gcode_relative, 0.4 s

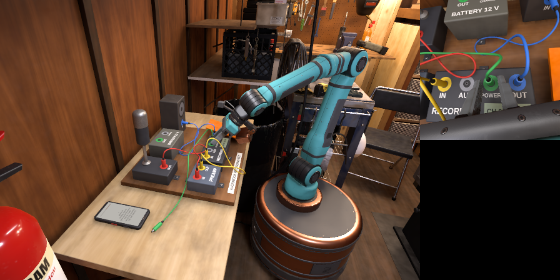R 359 472 87, 54 36 -76, 55 -84 0, 28. Camera -137 1185 596, 51 -70 -51, -80 -60 2

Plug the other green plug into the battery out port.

G91 G1 X-23.5 Y-8.6 Z18.3 A1.5 B0.8 C-1.0 S28.0
